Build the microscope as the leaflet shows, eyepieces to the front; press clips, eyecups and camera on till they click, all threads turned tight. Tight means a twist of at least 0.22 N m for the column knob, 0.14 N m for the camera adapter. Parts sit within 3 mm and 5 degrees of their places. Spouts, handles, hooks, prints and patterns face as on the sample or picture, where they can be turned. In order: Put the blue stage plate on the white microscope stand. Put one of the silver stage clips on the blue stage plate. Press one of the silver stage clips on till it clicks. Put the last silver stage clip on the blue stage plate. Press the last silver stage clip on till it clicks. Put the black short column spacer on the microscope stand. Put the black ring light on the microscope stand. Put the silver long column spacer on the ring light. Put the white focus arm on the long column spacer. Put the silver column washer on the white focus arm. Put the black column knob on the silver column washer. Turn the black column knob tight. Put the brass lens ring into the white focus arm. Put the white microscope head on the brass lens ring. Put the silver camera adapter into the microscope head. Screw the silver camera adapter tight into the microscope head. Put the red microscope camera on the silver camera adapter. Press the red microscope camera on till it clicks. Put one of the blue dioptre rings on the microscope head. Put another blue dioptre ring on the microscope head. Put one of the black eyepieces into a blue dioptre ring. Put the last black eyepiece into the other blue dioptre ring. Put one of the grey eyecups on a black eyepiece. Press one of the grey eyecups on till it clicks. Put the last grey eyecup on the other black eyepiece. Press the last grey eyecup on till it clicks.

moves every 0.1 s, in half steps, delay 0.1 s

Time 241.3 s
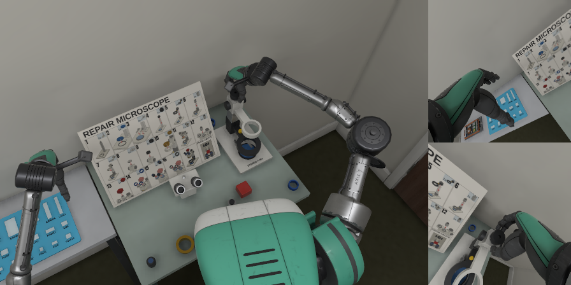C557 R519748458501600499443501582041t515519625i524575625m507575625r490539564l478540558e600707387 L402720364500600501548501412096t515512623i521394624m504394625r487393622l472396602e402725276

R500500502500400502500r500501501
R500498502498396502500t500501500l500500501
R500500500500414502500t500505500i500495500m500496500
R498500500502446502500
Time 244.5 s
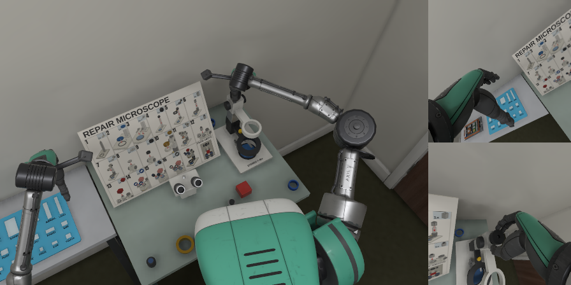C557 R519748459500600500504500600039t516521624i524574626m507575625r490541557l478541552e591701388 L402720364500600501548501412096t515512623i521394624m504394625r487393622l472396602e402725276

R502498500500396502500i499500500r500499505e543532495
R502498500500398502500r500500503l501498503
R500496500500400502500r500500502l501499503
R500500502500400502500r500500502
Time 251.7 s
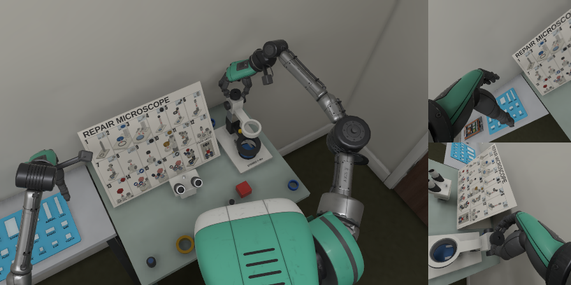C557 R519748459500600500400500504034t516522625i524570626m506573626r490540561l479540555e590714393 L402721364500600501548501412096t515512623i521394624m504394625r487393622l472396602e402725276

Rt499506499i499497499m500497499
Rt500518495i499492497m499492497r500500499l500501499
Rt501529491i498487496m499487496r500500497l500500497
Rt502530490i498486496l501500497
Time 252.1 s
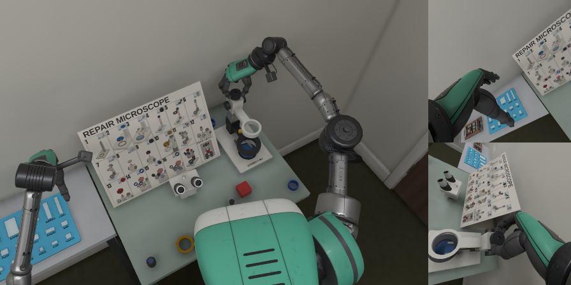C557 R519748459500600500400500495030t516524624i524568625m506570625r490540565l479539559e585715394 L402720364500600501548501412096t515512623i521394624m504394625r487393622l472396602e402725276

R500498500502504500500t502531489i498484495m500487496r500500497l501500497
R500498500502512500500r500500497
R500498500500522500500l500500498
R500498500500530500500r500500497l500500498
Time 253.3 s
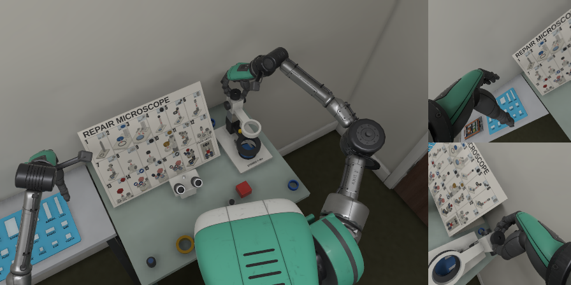C557 R519748459499600500411499545029t513525624i525567625m507571625r490542556l478541552e598712390 L402720364500600501548501412096t515512623i521394624m504394625r487393622l472396602e402725276

R502498502500514500500
R502498502500514500500
R502498502500514500500
R502498500500514500500
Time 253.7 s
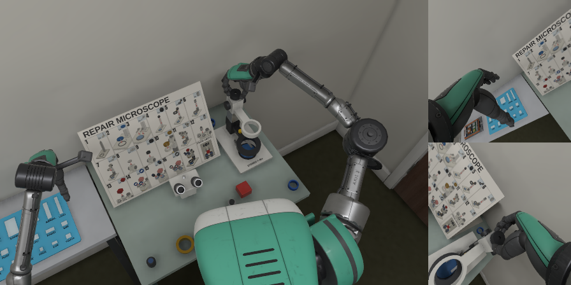C557 R519748459499600500415499553029t514525624i525567625m507570625r490542556l478542551e599711389 L402720364500600501548501412096t515512623i521394624m504394625r487393622l472396602e402725276

R502498500500514500500
R502498500500512500500
R502498500500512500500t509530489i496484495m499486495r500501500
R502498502500514500500
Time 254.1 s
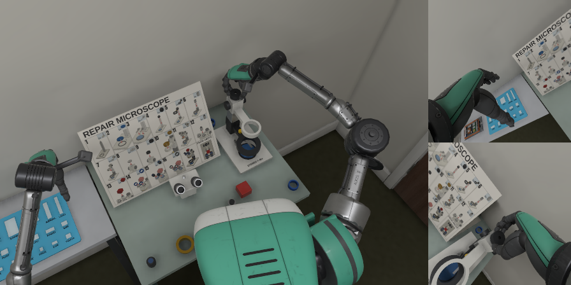C557 R519748459499600500420499561029t514525624i525567625m507571625r490542556l478542551e600710388 L402720364500600501548501412096t515512623i521394624m504394625r487393622l472396602e402725276

R500498500500514500500
R500498500500514498500
R502498500500514498500
R502498500500514500500
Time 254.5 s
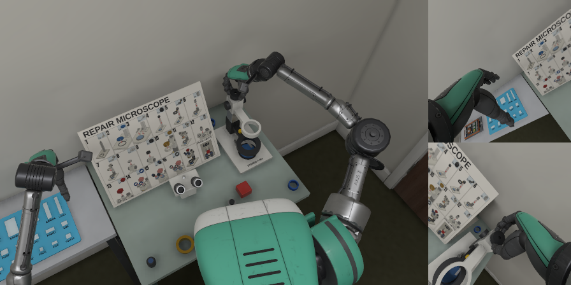C557 R518748459500600500426500568029t515525624i524567625m506570625r490543556l478542551e600709388 L402720364500600501548501412096t515512623i521394624m504394625r487393622l472396602e402725276

R502498500500514500500
R502498500500514500500
R502498500500518500500
R502498500500528500500
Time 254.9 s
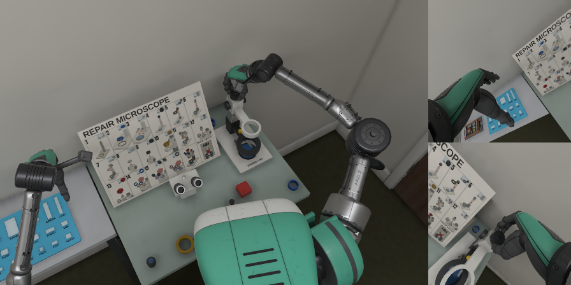C557 R518748459499600500433500574029t515525624i524568625m506570625r490543556l478542551e600709388 L402720364500600501548501412096t515512623i521394624m504394625r487393622l472396602e402725276

R502498500500532500500e497484495
R502498500500526500500
R502498500500518500500
R502498500500514498500
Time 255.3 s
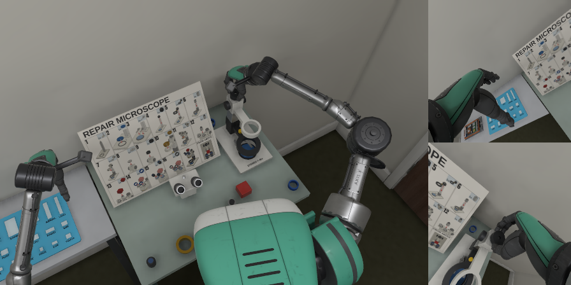C557 R518748459499600500448500586029t515525624i524568625m506570625r490543556l478542551e600706387 L402721364500600501548501412096t515512623i521394624m504394625r487393622l472396602e402725276

R502498500500514498500
R502498500500514500500t509530489
R504498501500514500500
R504498501500514500500
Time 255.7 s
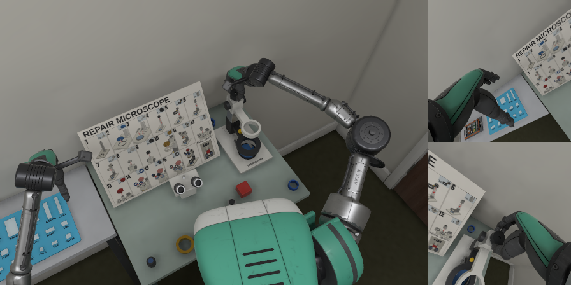C557 R518748459499600500456500590029t515525624i524568625m506570625r490543556l478542551e599705387 L402721364500600501548501412096t515512623i521394624m504394625r487393622l472396602e402725276

R502498500500514500500
R502498500500514500500
R502498498500514500500
R502498498500514500500
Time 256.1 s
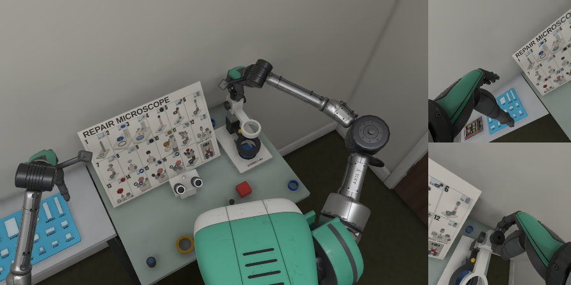C557 R518748459499600500465500594029t516525624i524568625m506570625r490543556l478542551e598705387 L402720364500600501548501412096t515512623i521394624m504394625r487393622l472396602e402725276

R502498498500518498500e490486498
R502498498500528498500
R502498498500532500500
R502498500500526500500
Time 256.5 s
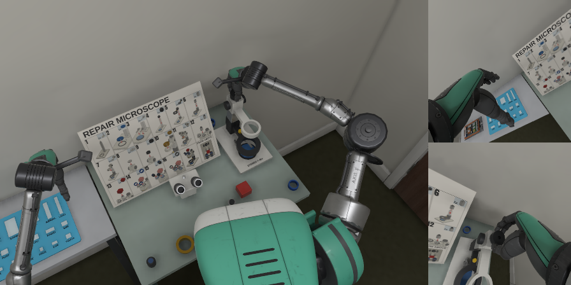C557 R518748459500600500479499598029t516525624i524568625m506570625r490543556l478542551e596702387 L402721364500600501548501412096t515512623i521394624m504394625r487393622l472396602e402725276

R502498498500518500500
R502498498500500500500
hold
hold
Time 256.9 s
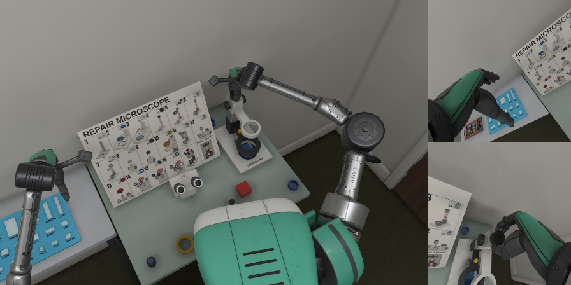C557 R518748459499600500485499599029t516525624i524568625m506570625r490543556l478542551e595702388 L402721364500600501548501412096t515512623i521394624m504394625r487393622l472396602e402725276

Rt508530489i497482494
hold
Rt508527491i497484495m500488496
Rt504513497i498493498m500495498
Rt500499500i499500500m500501500
Ri500501500
Rt500498500i500501500m500501500
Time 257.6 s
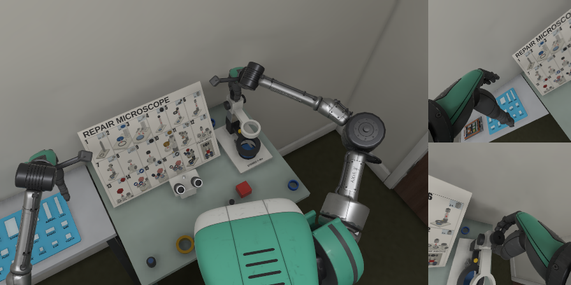C557 R518748459499600500485500599032t516524624i525569626m506572625r490543556l478542551e595702388 L402720364500600501548501412096t515512623i521394624m504394625r487393622l472396602e402725276

Rt500498500i500502500m500501500
Rt500496500i500503500m500503500
Rt500493500i499508499m500507500r500498504l501498502
Rt500495500i499506499m500506500r500499503l500499503
Ri499504500m500502500r500498507l501498506
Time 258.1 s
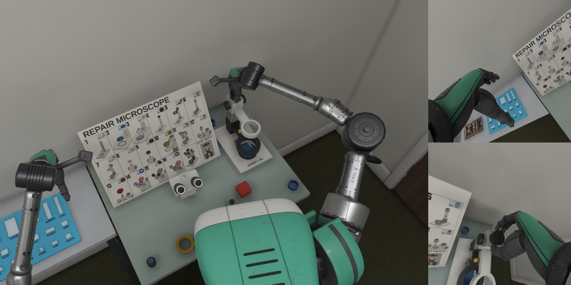C557 R519748459499600500486500599040t516519624i525574626m506576625r490543557l478542551e595702387 L402720364500600501548501412096t515512623i521394624m504394625r487393622l472396602e402725276

Rt499499500m500499500r500500504l500499504
Ri500499500r500500504
Ri500499500r500500502l500500502
R500500500r500500502
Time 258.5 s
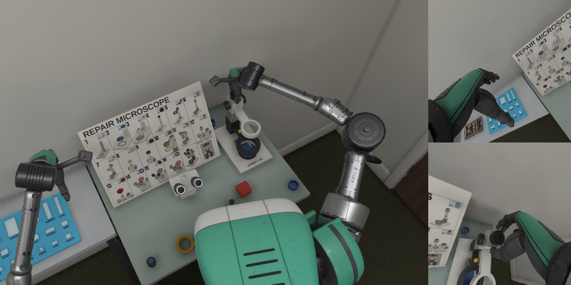C557 R518748459499600500486500599046t515516624i524577625m506577625r490541563l478539557e595702388 L402720364500600501548501412096t515512623i521394624m504394625r487393622l472396602e402725276

Rr500500502
Rl501500501
Rr500499501l501500501
Rt500504500i500496500m500497500r500499501
Rt500505500i500495500m500496500l500500501
Ri500495500m500496500
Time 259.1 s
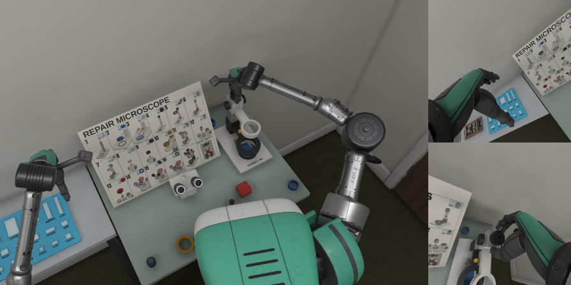C557 R518748459499600500486500599043t515518624i524575625m506576625r490540566l479539559e595702388 L402720364500600501548501412096t515512623i521394624m504394625r487393622l472396602e402725276

Rt500504500i500495500m500496500
Rt500504500i500495500m500496500
Rt500504500i500498500m500496500
Rt500504500i500500499m500501500
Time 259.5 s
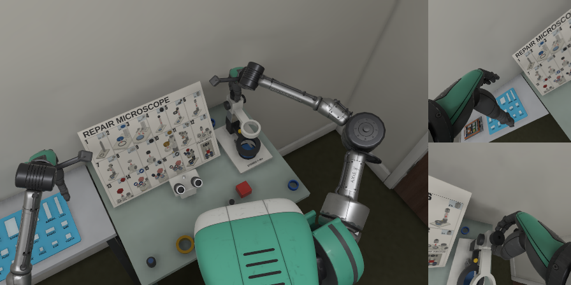C557 R518748459499600500486500599033t515523624i524570626m506572625r490540566l478539560e595702388 L402720364500600501548501412096t515512623i521394624m504394625r487393622l472396602e402725276

Rt500507499i499495499m500497499
Rt501518495i499489497m500492497r500500497l501500498
Rt502525492i498484497m500486496
R500498500500502500500i498485496r500500497l501500497
R500498500500510500500t503525492i498485496m500487496r500500497l501500497
R500498500500518500500
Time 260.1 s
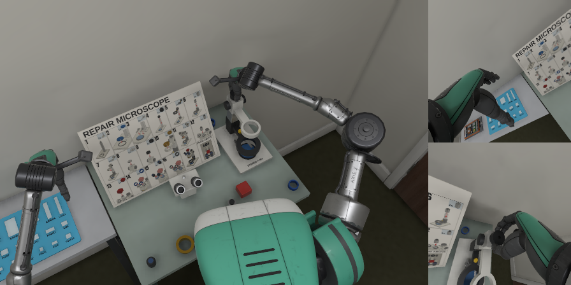C557 R518748459499600500486500599029t515525624i524569625m506570625r490540563l479539557e595702388 L402720364500600501548501412096t515512623i521394624m504394625r487393622l472396602e402725276

R500498500500524500500t503527491i498485496r500500497l500500498
R502498500500528500500t505530490i497484496m499486495r500500497l500500498
R502498500500532500500t507530489l500500498
R502498500500532500500m499485494r500501497l500501498
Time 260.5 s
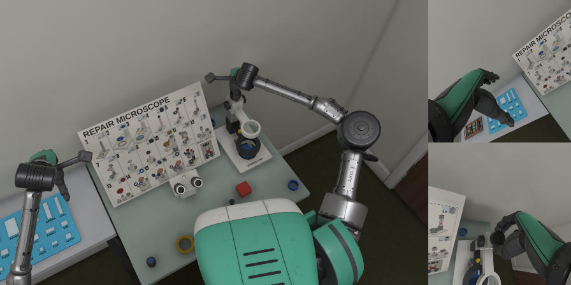C557 R518748459499600500502500600029t511525624i525568625m507570625r490540560l479540554e591701388 L402721364500600501548501412096t515512623i521394624m504394625r487393622l472396602e402725276

R504498499500532500500t511530489i497485495l500501498e471486501
R504498499500530498500
R504498499498524498500t514530489m499484494r500501499l500501499
R502498498500492502500
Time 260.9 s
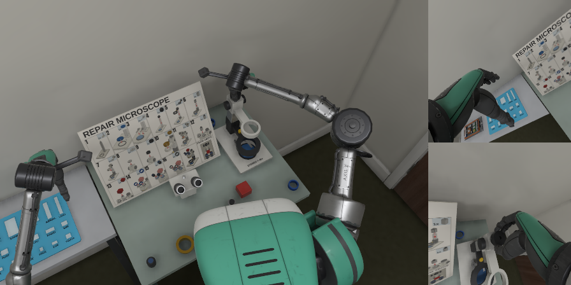C557 R518748459499600501523499597028t507526623i525567625m507571625r490541557l478541552e586698389 L402721364500600501548501412096t515512623i521394624m504394625r487393622l472396602e402725276

Rt518530489r500501499l500501499
hold
hold
Rt517530489i496485495r499502499
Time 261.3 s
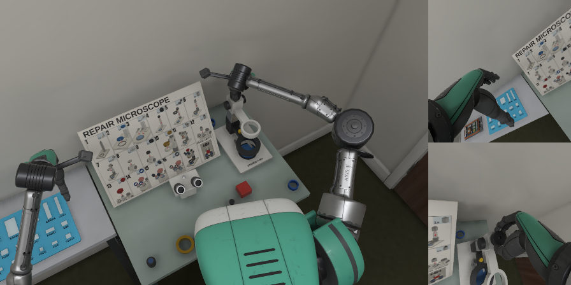C557 R518748459498600501519500598028t509526624i525567625m506571625r490542556l478542551e587699389 L402720364500600501548501412096t515512623i521394624m504394625r487393622l472396602e402725276

Rt511519495i497491497m499490497r500501500
Rt502503500i500498500m500498500r500499500
Rt500499500i500501500m500501500r500499500
Rt500499500i500502500m500501500
Rt501499500m500502500
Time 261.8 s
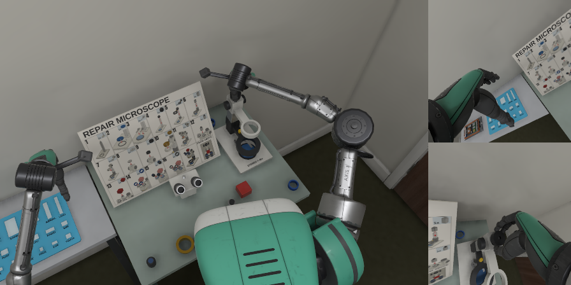C557 R518748459498600501519500598032t508524624i526569626m506572625r490542556l478542551e587699389 L402721364500600501548501412096t515512623i521394624m504394625r487393622l472396602e402725276

Rt501498500i500502500m500502500
Rt503492500i499507500m500507500r500499502l500499502
Rt504492500i498509500r500499506l500499503
Rt504495500i498506500m500503500r500499505l501497504
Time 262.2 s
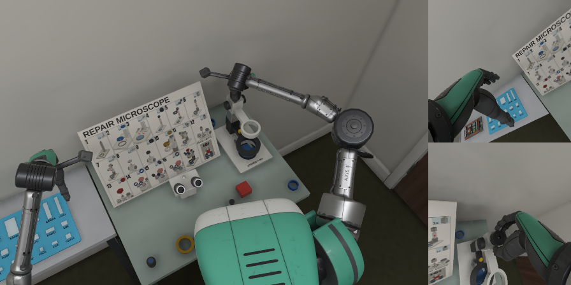C557 R518748459498600501520500598042t510519624i525574625m506577625r490541557l478541552e587699389 L402720364500600501548501412096t515512623i521394624m504394625r487393622l472396602e402725276

Rt503499500i499501500m500499500l501499505
Rt502501501r500500502
Rr500500502l500500503
Rt501500500r500500502l500499502
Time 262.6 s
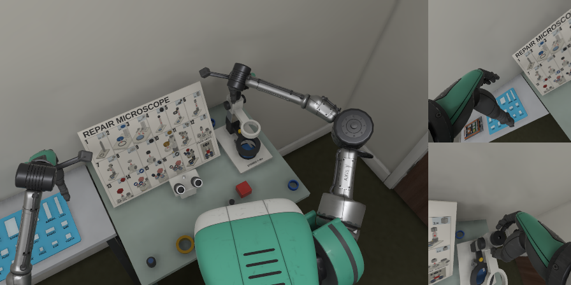C557 R518748459498600501520500598046t514516624i524577625m506578625r490541562l479540557e587699389 L402720364500600501548501412096t515512623i521394624m504394625r487393622l472396602e402725276

Rt501500500r500500502l500500502
Rr500500502
Rr500500502
Rr500500502
hold
R498500500
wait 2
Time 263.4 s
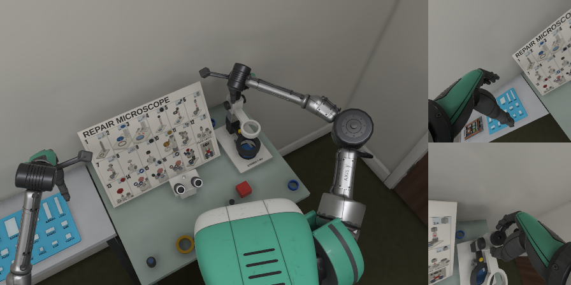C557 R518748459498600501520500598046t515516625i524577625m506577625r490540566l478540559e587699389 L402720364500600501548501412096t515512623i521394624m504394625r487393622l472396602e402725276

hold
E504505
E518521
E534541
E542551
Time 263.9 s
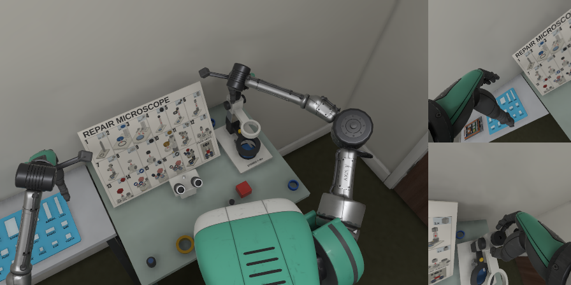C557 R518748459498600501520500598046t515516625i524577625m506577625r490540566l478540559e587699389 L402720364500600501548501412096t515512623i521394624m504394625r487393622l472396602e402725276

E533540
hold
hold
hold
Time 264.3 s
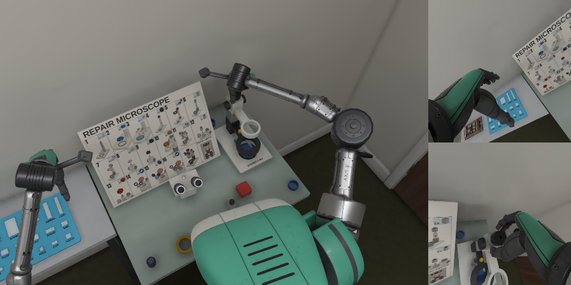C557 R518748459498600501520500598046t515516625i524577625m506577625r490540566l478540559e587699389 L402720364500600501548501412096t515512623i521394624m504394625r487393622l472396602e402725276

hold
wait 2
R501494498500502500500
R499488497t500497500i500503500m500502500
R498476499500502500500t500496500i500504500m500504500
